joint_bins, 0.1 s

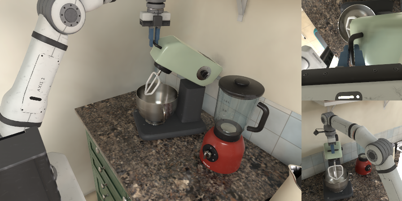R joints 79 26 59 0 95 -60, 173 -561 427, 0 1 -100, -33 -94 -1, 11. Torso joints 578. Camera -518 -60 690, 69 -49 -54, -57 -82 3

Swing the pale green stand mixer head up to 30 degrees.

128 128 128 128 128 128 1 128
